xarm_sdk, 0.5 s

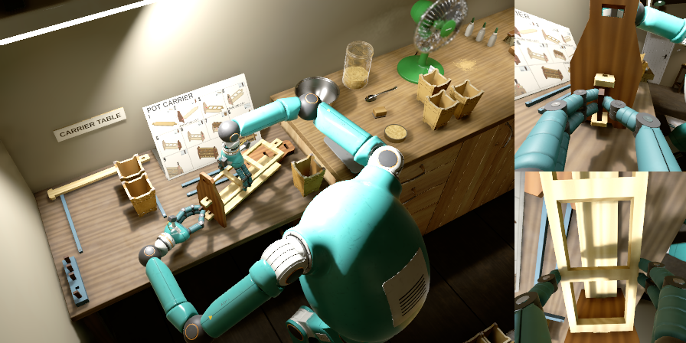R 487 68 125, 1 -3 -100, -99 -11 0, 106, tips 0 -64 145, 12 59 147, -12 59 147. L 474 243 92, 16 -99 -6, -99 -16 5, 1, tips 0 10 144, 12 -8 146, -12 -8 147. Base. Camera -416 754 1443, 49 -44 -75, -68 -73 -2
right.set_servo_cartesian([486.8, 68.0, 124.6, -179.8, -1.8, -83.9])
right.set_gripper_position(711)
right.move_thumb(0.0, -63.5, 145.4)
right.move_index(11.5, 59.2, 146.8)
right.move_middle(-11.5, 59.0, 146.7)
left.set_servo_cartesian([474.4, 242.5, 92.1, 141.0, -85.5, -41.6])
left.set_gripper_position(9)
left.move_thumb(0.0, 10.2, 144.5)
left.move_index(11.5, -8.1, 145.9)
left.move_middle(-11.5, -8.4, 146.8)
base.move(0.0, 0.0, 0.0)

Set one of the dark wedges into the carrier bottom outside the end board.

right.set_servo_cartesian([486.6, 68.1, 125.2, -179.8, -1.9, -83.9])
right.set_gripper_position(610)
right.move_thumb(0.0, -27.3, 144.8)
right.move_index(11.5, 28.4, 146.8)
right.move_middle(-11.5, 28.2, 146.7)
left.set_servo_cartesian([479.9, 230.5, 84.5, 108.0, -78.6, -8.7])
left.set_gripper_position(0)
left.move_thumb(0.0, -17.4, 126.6)
left.move_index(11.5, 13.4, 133.7)
left.move_middle(-11.5, 16.9, 133.1)
base.move(0.1, 0.2, 0.0)
